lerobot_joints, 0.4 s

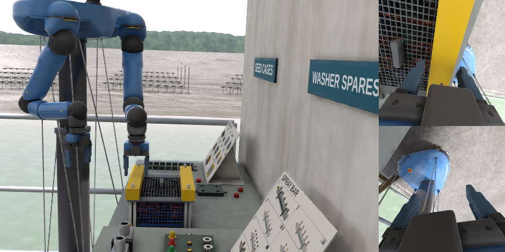R joints 0 -46 143 0 -97 0, 165 -216 995, 0 0 -100, 0 -100 0, 94. L joints -46 34 64 0 -98 -8, 461 -184 997, 0 0 -100, -81 -59 0, 68. Torso joints 831. Base. Camera 1471 -1358 1459, -54 82 -17, 83 55 4
{"right_j1.pos": 0.0, "right_j2.pos": -46.0, "right_j3.pos": 143.0, "right_j4.pos": 0.0, "right_j5.pos": -97.0, "right_j6.pos": 0.0, "right_grip.pos": 100, "left_j1.pos": -46.4, "left_j2.pos": 33.9, "left_j3.pos": 63.9, "left_j4.pos": -0.1, "left_j5.pos": -97.9, "left_j6.pos": -7.5, "left_grip.pos": 72, "t1.pos": 830.9, "forward.pos": 0.0, "left.pos": 0.0, "turn_left.pos": 0.0}

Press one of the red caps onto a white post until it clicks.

{"right_j1.pos": -0.5, "right_j2.pos": -46.0, "right_j3.pos": 143.0, "right_j4.pos": 0.0, "right_j5.pos": -97.0, "right_j6.pos": 0.5, "right_grip.pos": 100, "left_j1.pos": -41.9, "left_j2.pos": 24.6, "left_j3.pos": 84.5, "left_j4.pos": -0.1, "left_j5.pos": -107.2, "left_j6.pos": -4.7, "left_grip.pos": 72, "t1.pos": 830.8, "forward.pos": -0.1, "left.pos": 0.1, "turn_left.pos": 0.0}
